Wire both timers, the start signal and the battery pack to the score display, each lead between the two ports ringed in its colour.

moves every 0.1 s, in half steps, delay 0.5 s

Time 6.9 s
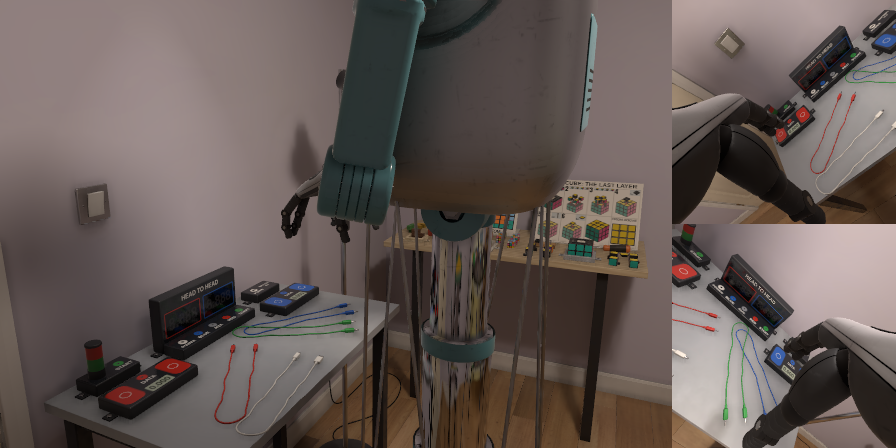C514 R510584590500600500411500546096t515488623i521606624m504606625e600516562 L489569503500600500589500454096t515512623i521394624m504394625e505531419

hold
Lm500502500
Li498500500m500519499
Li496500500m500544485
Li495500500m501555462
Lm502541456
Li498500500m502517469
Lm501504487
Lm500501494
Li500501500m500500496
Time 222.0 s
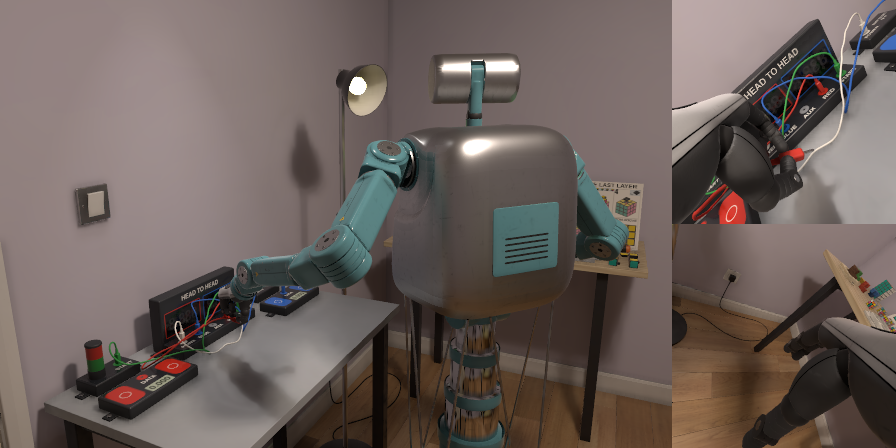C514 R634670685500600500462500592096t515488623i521606624m504606625e684602606 L430641564491598517572518433001t518465607i519443608m506456563e501577492

L437496449476514526500e484500508
L437500449476514526500e480500510
L435506450477514528500
L433512454477514528500
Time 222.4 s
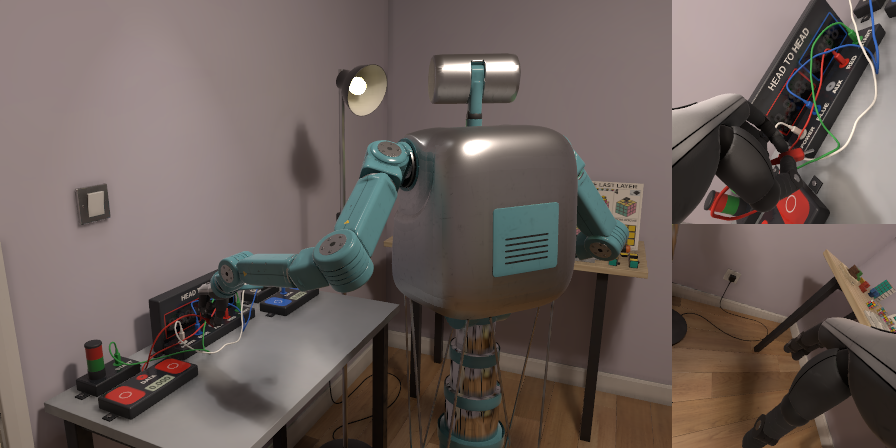C514 R634670685500600500462500592096t515488623i521606624m504606625e684602606 L416637552473596502561519423001t518465607i519443608m506456563e501581494

L436524459476514526500
L438536467476514526500
L451546476476514526500
L469548488476514526500
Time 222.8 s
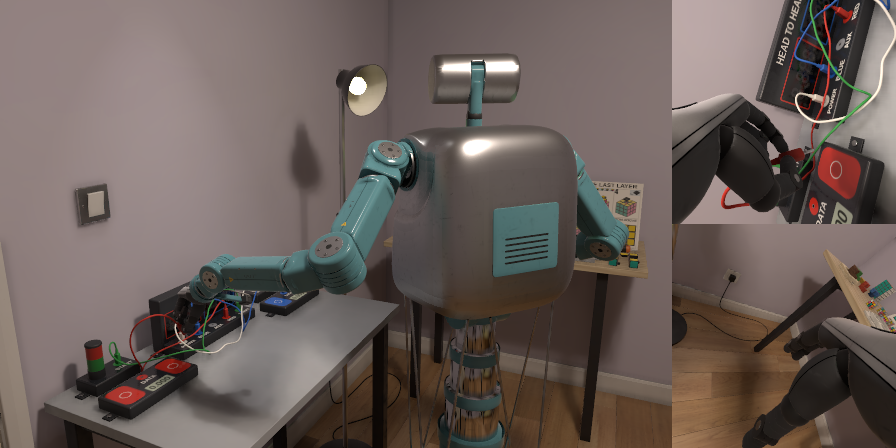C514 R634670685500600500462500592096t515488623i521606624m504606625e684602606 L402636541454588490549516414001t518465607i519443608m506456563e496580495

L486542497480512521500
L496530500488506512500
L500516500496502505500
hold
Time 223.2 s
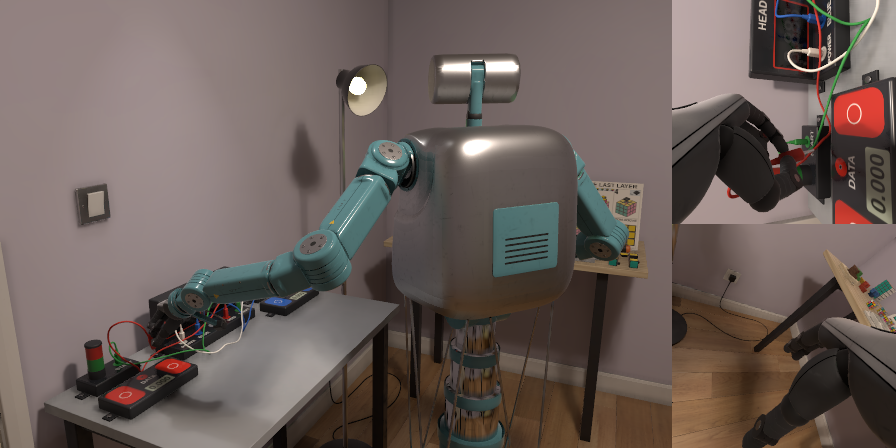C514 R634670685500600500462500592096t515488623i521606624m504606625e684602606 L387642532437575482537509408001t518465607i519443608m506456563e490585502

hold
L500500500
hold
hold
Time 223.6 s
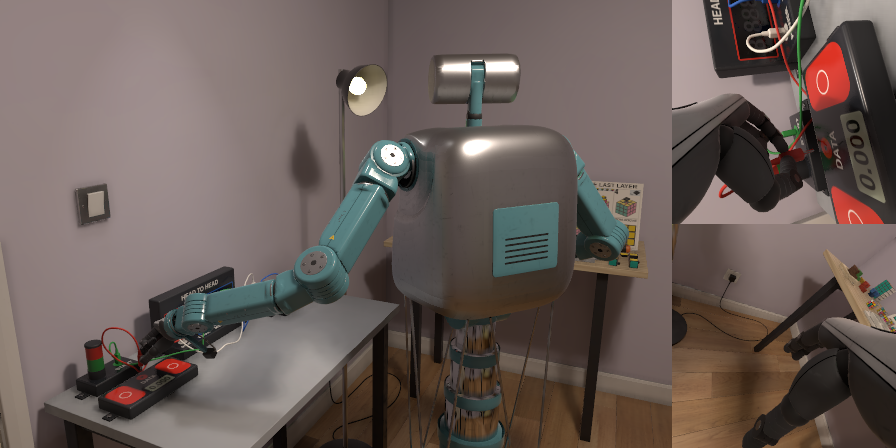C514 R634670685500600500462500592096t515488623i521606624m504606625e684602606 L384649531427565479530503405001t518465607i519443608m506456563e491593509

L500506500497500499500
L500510500495500499500
L499512503
L500512500
L500512500
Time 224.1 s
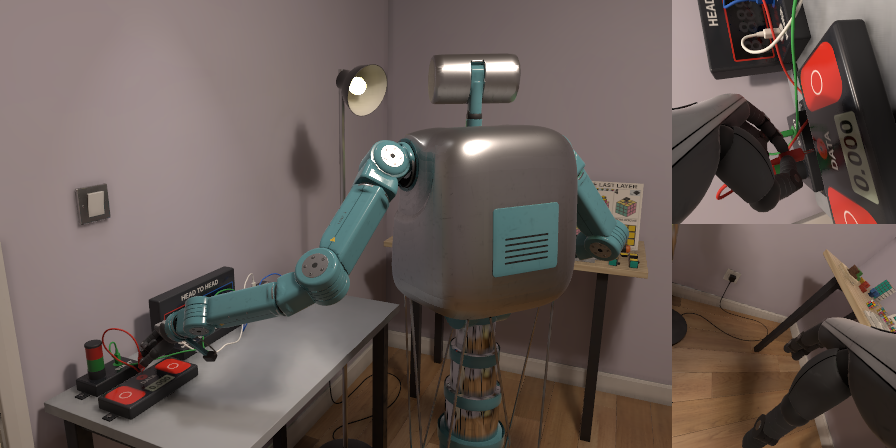C514 R634670685500600500462500592096t515488623i521606624m504606625e684602606 L384650531426564479530503405001t518465607i519443608m506456563e491593509

L500510500
hold
L500504500
hold
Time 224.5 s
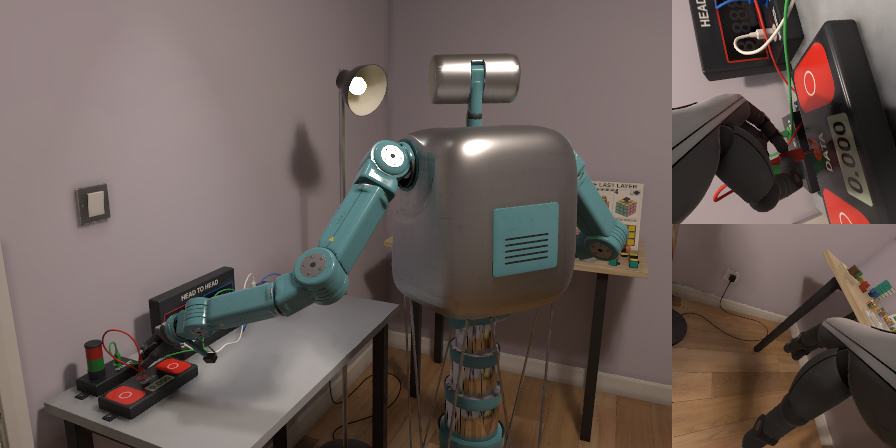C514 R634670685500600500462500592096t515488623i521606624m504606625e684602606 L384652531427564477530500405001t518465607i519443608m506456563e490593510

hold
hold
hold
L500504500504500502500
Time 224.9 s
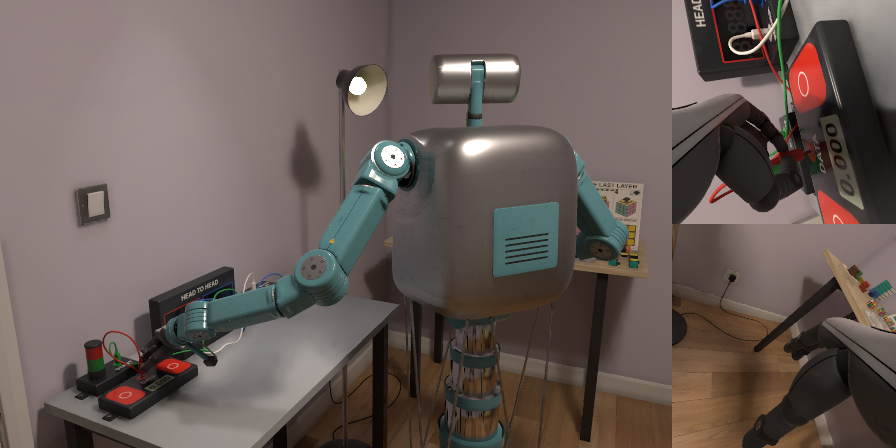C514 R634670685500600500462500592096t515488623i521606624m504606625e684602606 L384653531427564477530500405001t518465607i519443608m506456563e490594511

L502506499509500504500
L503508498514500503500
L502510499517500506500
L502512499520500506500
L503512498517500506500
L503514498511500503500
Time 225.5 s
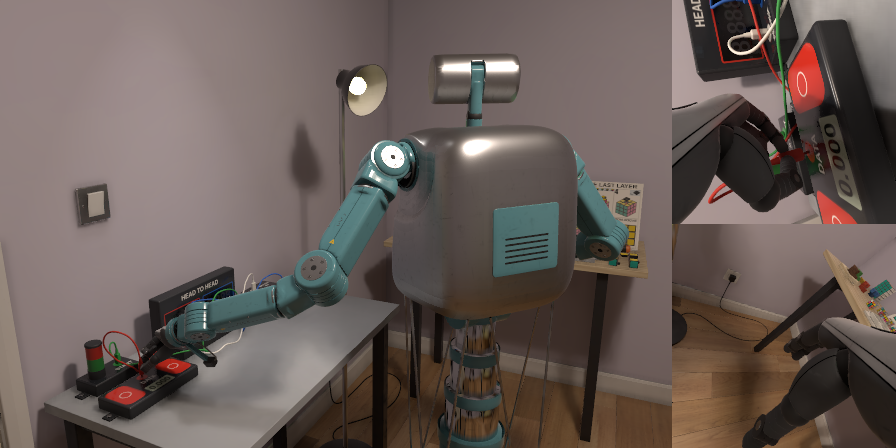C514 R634670685500600500462500592096t515488623i521606624m504606625e684602606 L384654531426564478530502405001t518465607i519443608m506456563e491596513

L502516499t505476483i506524480m500499500
L502518499
L502518499
L502520499
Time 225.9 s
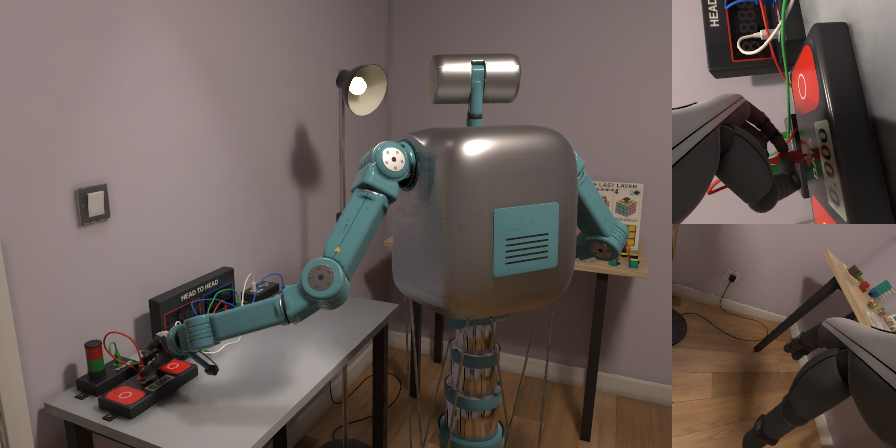C514 R634670685500600500462500592096t515488623i521606624m504606625e684602606 L385655531423563487529516406001t516465606i519442608m506456563e492601519

L502520499
L502522499
L502524499
hold
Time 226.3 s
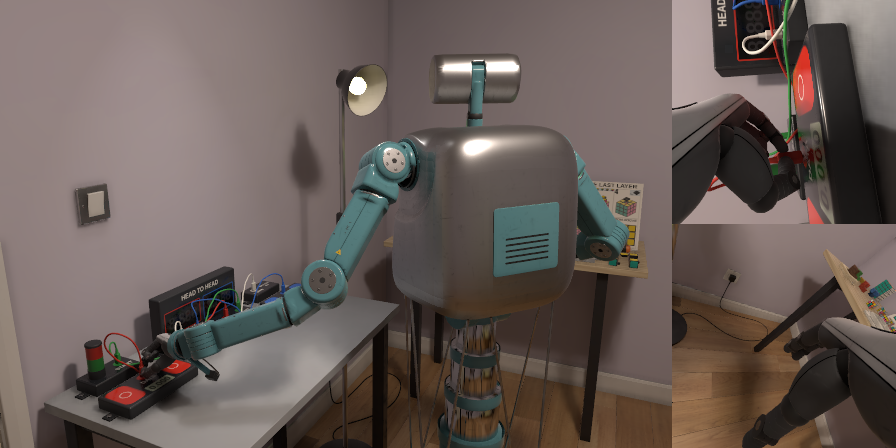C514 R634670685500600500462500592096t515488623i521606624m504606625e684602606 L385656531423562489529519406001t516465606i518442609m506455563e491602521

hold
L499514498487500494500t507478485i506523482
L498506501475500489500t506482489i505520486m500500499
L498500501473500490500t505485491i504517489
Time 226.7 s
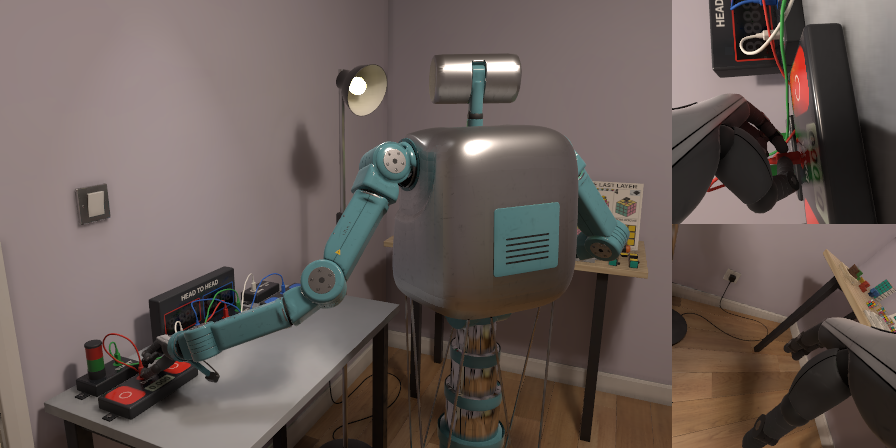C514 R635671685500600500462500592096t515488623i521606624m504606625e684602606 L385657532422562489529520406001t514464606i518442609m506455563e491602522

L497498502480500494500t504488493i503514491
L498498501489500497500t503489494i502512493
L498498501t502490495i502510494
Lt502491495
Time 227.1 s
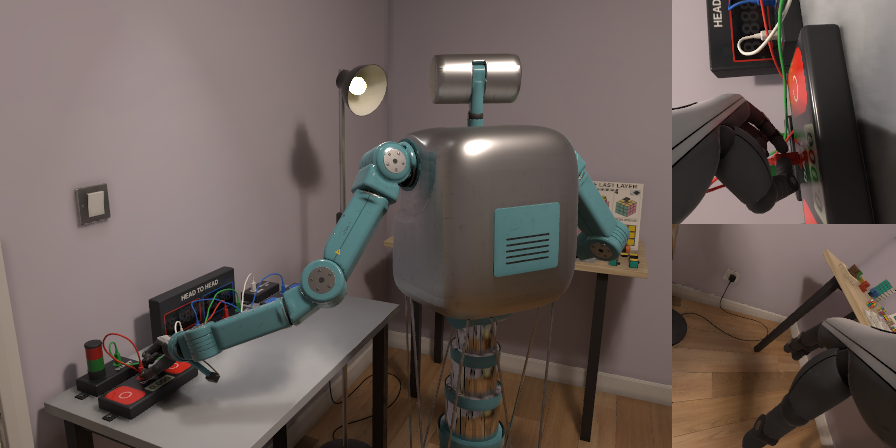C514 R635671685500600500462500592096t515488623i521606624m504606625e684602606 L385657531424563485529513405001t515465606i518442609m506455563e491600518

Lt502492495i502509495
Lt501494497i501506497
Lt500498499i500502499
Lt499500500i500499500
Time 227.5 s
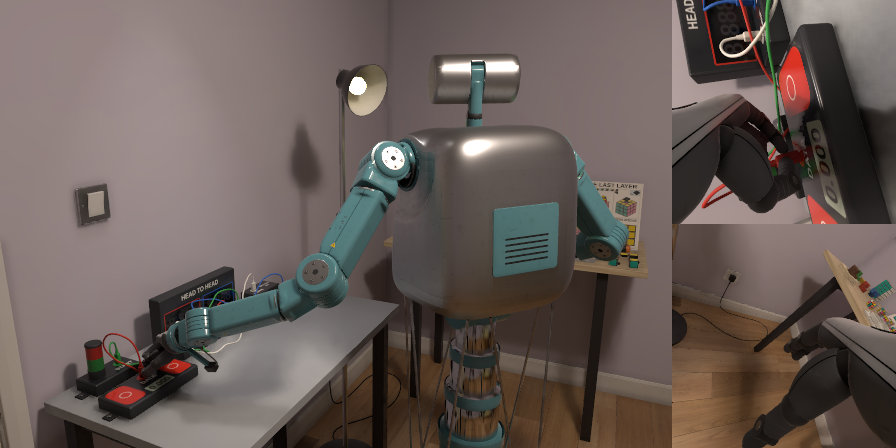C514 R634670685500600500462500592096t515488623i521606624m504606625e684602606 L385657532427564477530500404002t516465606i518443608m506455562e491597514

Lt500501500i500498500
Lt500502500i500497500
Lt500503500
L500500500t499506500i499494500m500501502
Lt500505500m500501506
Lt501501500
Lm500500506
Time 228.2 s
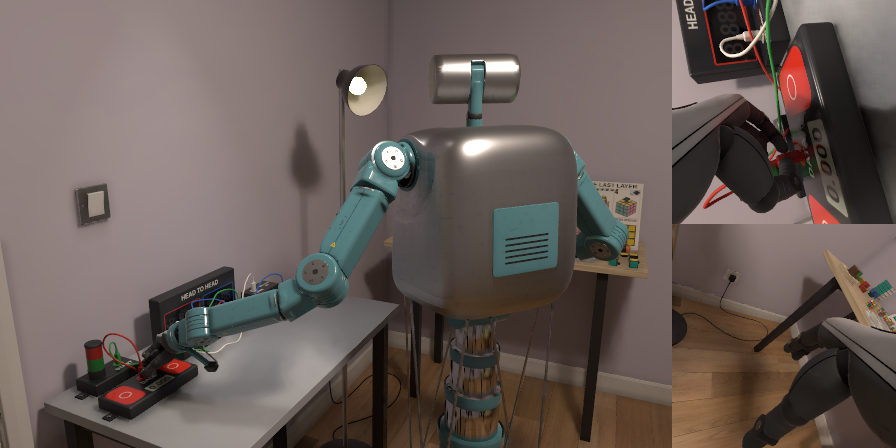C514 R634670685500600500462500592096t515488623i521606624m504606625e684602606 L384656531426564477530500404004t516467606i518441608m506455562e491597514

Lt501498500i500500499m500500506
L500500500m500500505
Lm500500502
Lm500500502
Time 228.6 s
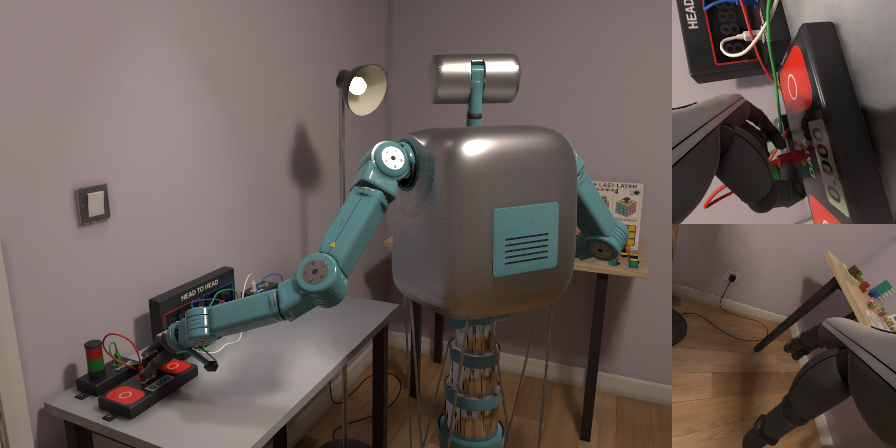C514 R634670685500600500462500592096t515488623i521606624m504606625e684602606 L384656532426564477530500404011t516472606i517436608m506456567e491597514

hold
L503498501e499492491
L510492501e505486478
L520482502e517480462
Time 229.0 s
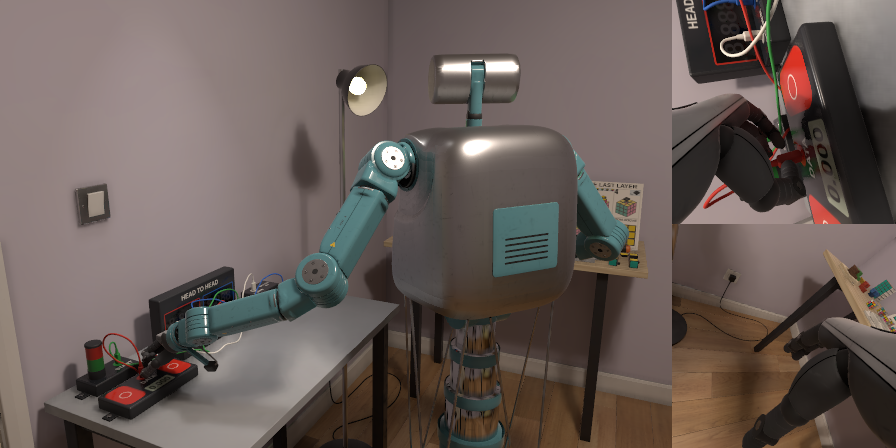C514 R634670685500600500462500592096t515488623i521606624m504606625e684602606 L384656532427564477530500404009t517470606i518435608m506456573e491597514

L543464502e530458433
L565448503e545444419
L581438498e573468435
L585434491e597494456
L587430482
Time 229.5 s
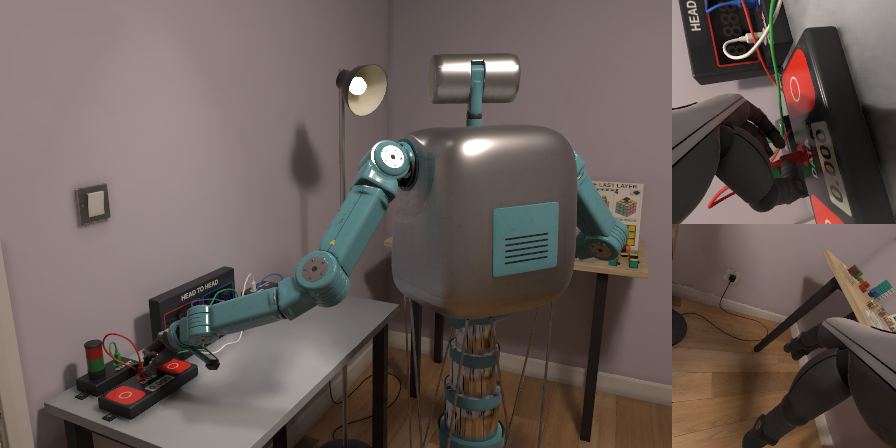C514 R634670685500600500462500592096t515488623i521606624m504606625e684602606 L387654532427564477530500405009t517470606i518435608m506456574e492594510

L587432478
L587434473e597480475
L586436472e596480484
L578442474
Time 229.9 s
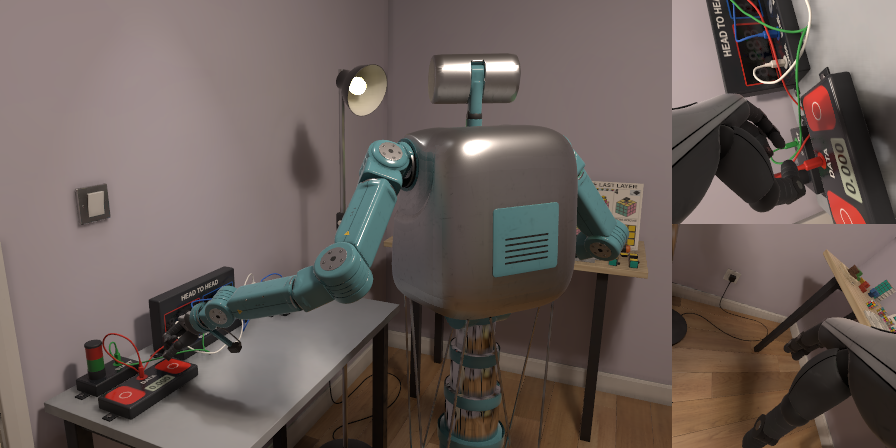C514 R634670685500600500462500592096t515488623i521606624m504606625e684602606 L403642531426564477529500404009t517470606i518435608m506456574e507587496

L565452477e572470492
L547468481e554484500
L528480488e535496504
L511492496
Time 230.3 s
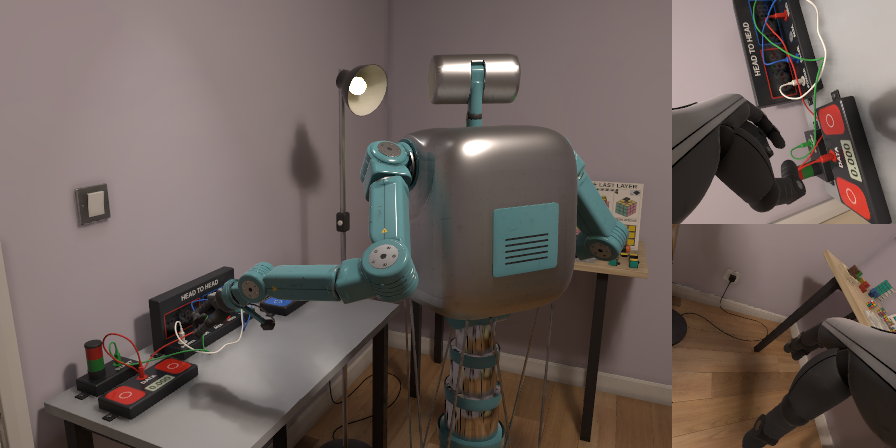C514 R634670685500600500462500592096t515488623i521606624m504606625e684602606 L422627526426564477530500404009t517470606i518435608m506456574e529583490

L502498499
hold
hold
hold
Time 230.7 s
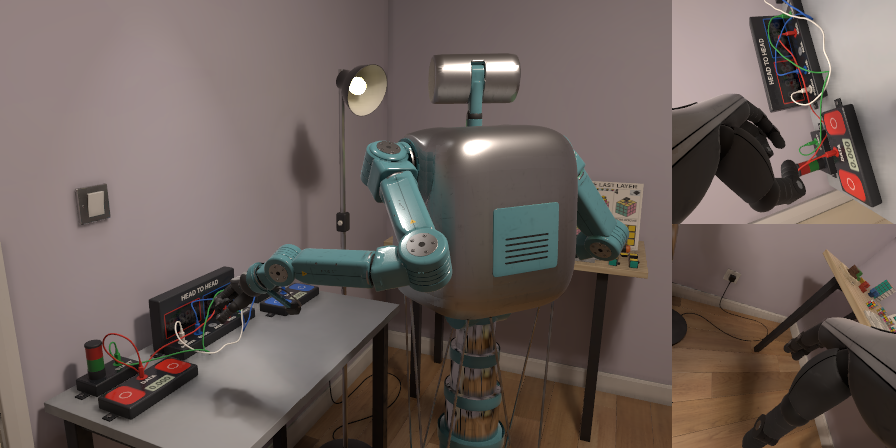C514 R634670685500600500462500592096t515488623i521606624m504606625e684602606 L433619522426564477529500404009t517470606i518435608m506456574e541578489

hold
hold
hold
hold
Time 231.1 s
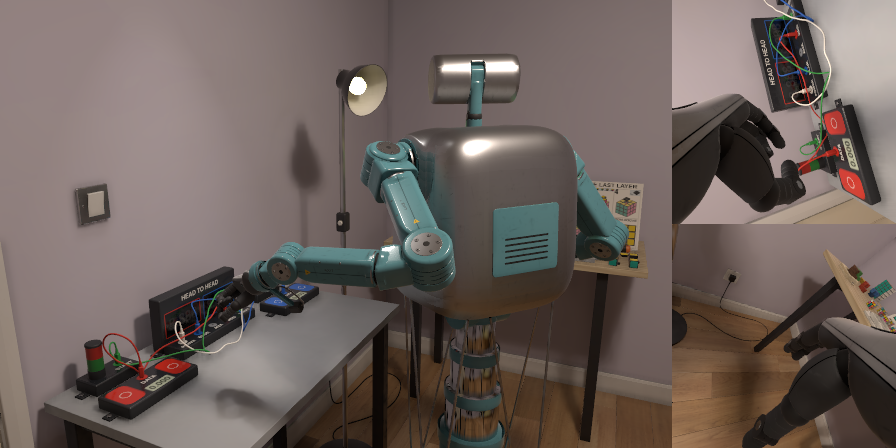C514 R634670685500600500462500592096t515488623i521606624m504606625e684602606 L433619522426564477530500404009t517470606i518435608m506456574e541578489

hold
hold
hold
hold
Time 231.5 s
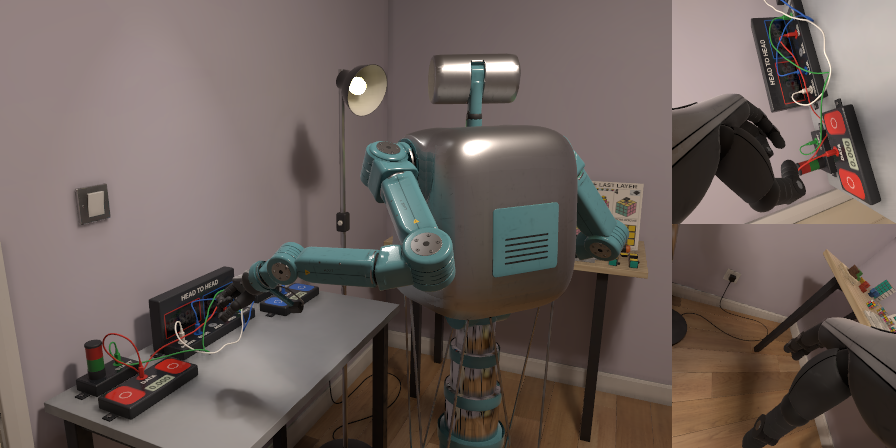C514 R634670685500600500462500592096t515488623i521606624m504606625e684602606 L433619522426564477530500404009t517470606i518435608m506456574e541578489

hold
hold
hold
hold
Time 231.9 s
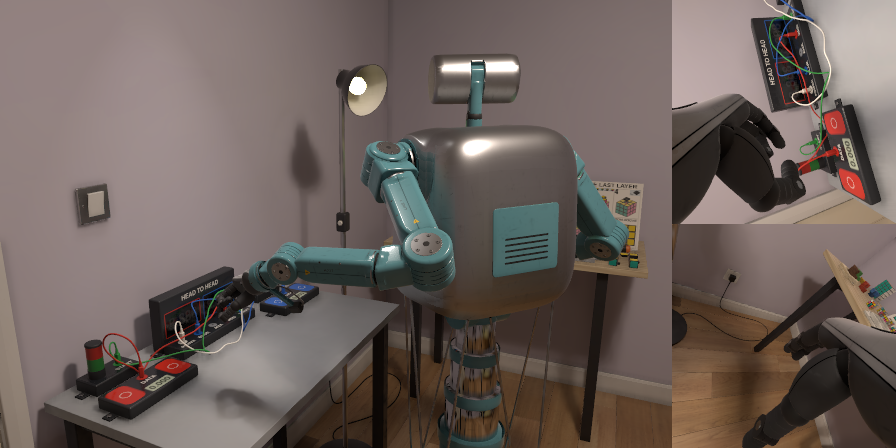C514 R634670685500600500462500592096t515488623i521606624m504606625e684602606 L433619522426564477530500404009t517470606i518435608m506456574e541578489

done
